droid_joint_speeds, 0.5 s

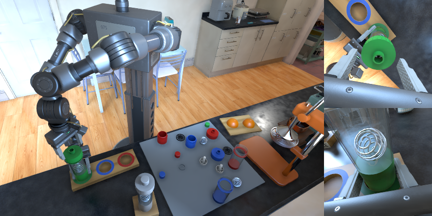R joints 53 12 -108 67 22 -15 -110, 630 55 40, 66 66 -35, 70 -71 0, 56. L joints 103 -5 -127 59 -62 30 -121, 627 55 223, 0 0 -100, 99 -14 0, 77. Torso joints 934. Base. Camera 945 514 835, -73 -22 -65, -34 94 5

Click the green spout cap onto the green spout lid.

[0.00, 0.00, 0.00, 0.01, 0.01, 0.00, 0.00, 0.36, 0.04, 0.51, 0.22, 0.76, -0.06, -0.40, 0.50, 0.60, 0.000, 0.000, 0.000, 0.000]
